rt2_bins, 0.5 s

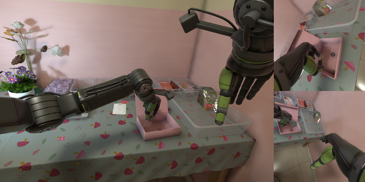R 520 -104 1030, 0 0 -100, 100 0 0, 96, tips 15 -12 123, 21 106 124, 4 106 125, -13 107 122, -28 104 102. L 665 138 818, -2 1 -100, -100 -4 2, 6, tips 18 -32 107, 18 -61 108, 7 -44 65, -10 -41 58, -22 -41 52. Camera 160 -103 1197, 76 49 -42, 56 -83 5

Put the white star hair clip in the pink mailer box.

0 128 128 128 128 128 128 0 128 128 128 128 128 128 128 128 128 128 128 128 128 128 128 134 121 126 127 128 120 255 127 128 128 128 129 127 128 128 128 127 127 128 128 128 128
